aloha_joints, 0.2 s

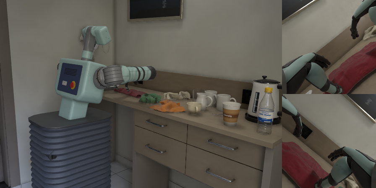R joints 103 23 -85 108 58 -124 157, 543 90 912, 59 12 -80, 81 -7 58, 71, tips 13 -2 104, 17 81 106, 3 81 105. L joints 50 87 -47 134 19 -54 109, 551 231 902, 55 -23 -81, -82 8 -57, 64, tips 13 -1 105, 18 -77 106, 4 -77 106. Torso joints 146. Base. Camera -797 -1386 1259, 68 70 -20, 72 -70 2
[0.877, 1.511, -0.818, 2.332, 0.333, -0.941, 1.910, 0.79, 0.013, -0.001, 0.105, 0.018, -0.077, 0.106, 0.004, -0.077, 0.106, 1.794, 0.401, -1.491, 1.888, 1.009, -2.163, 2.732, 0.87, 0.013, -0.002, 0.104, 0.017, 0.081, 0.106, 0.003, 0.081, 0.105, 0.146, 0.000, 0.000, 0.000]

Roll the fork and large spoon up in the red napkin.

[0.824, 1.499, -0.799, 2.343, 0.233, -0.948, 1.957, 0.79, 0.013, -0.002, 0.105, 0.018, -0.078, 0.106, 0.004, -0.077, 0.106, 1.750, 0.385, -1.475, 1.892, 0.965, -2.215, 2.729, 0.87, 0.013, -0.002, 0.104, 0.017, 0.081, 0.106, 0.003, 0.081, 0.105, 0.147, 0.000, 0.000, 0.001]
